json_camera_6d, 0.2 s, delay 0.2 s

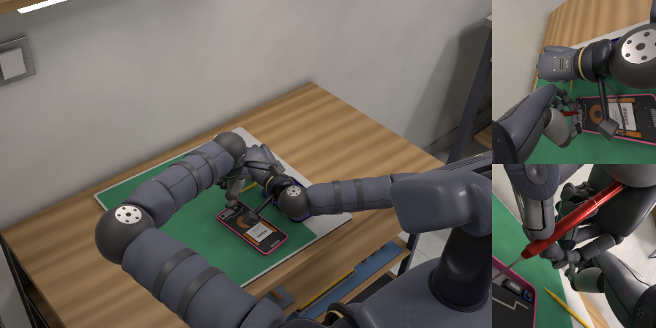R -10 1 1453, -27 -1 96, -50 -85 -15, 0, tips 35 65 102, 21 42 64, 5 40 64, -10 38 59, -22 38 55. L -32 92 1338, -17 85 50, -20 47 -86, 0, tips 18 -36 106, 19 -57 108, 6 -45 63, -10 -43 56, -22 -42 51. Base. Camera 1796, 2 -75 -66
{"right": {"position": [-0.010, 0.001, 1.453], "rotation": [-0.820, 0.525, -0.226, -0.504, -0.851, -0.149], "gripper": 0.000, "thumb": [0.035, 0.065, 0.102], "index": [0.021, 0.042, 0.064], "middle": [0.005, 0.040, 0.064], "ring": [-0.010, 0.038, 0.059], "little": [-0.022, 0.038, 0.055]}, "left": {"position": [-0.032, 0.092, 1.338], "rotation": [0.966, 0.243, -0.087, -0.196, 0.471, -0.860], "gripper": 0.000, "thumb": [0.018, -0.036, 0.106], "index": [0.019, -0.057, 0.108], "middle": [0.006, -0.045, 0.063], "ring": [-0.010, -0.043, 0.056], "little": [-0.022, -0.042, 0.051]}, "base": [0.000, 0.000, 0.000]}

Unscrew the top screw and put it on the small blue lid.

{"right": {"position": [-0.010, 0.001, 1.453], "rotation": [-0.820, 0.525, -0.227, -0.504, -0.851, -0.148], "gripper": 0.000, "thumb": [0.034, 0.065, 0.102], "index": [0.021, 0.042, 0.065], "middle": [0.005, 0.040, 0.064], "ring": [-0.010, 0.038, 0.059], "little": [-0.022, 0.037, 0.055]}, "left": {"position": [-0.033, 0.094, 1.339], "rotation": [0.977, 0.209, -0.049, -0.146, 0.479, -0.866], "gripper": 0.000, "thumb": [0.018, -0.044, 0.102], "index": [0.020, -0.051, 0.105], "middle": [0.006, -0.045, 0.063], "ring": [-0.010, -0.043, 0.056], "little": [-0.022, -0.042, 0.051]}, "base": [0.000, 0.000, 0.000]}
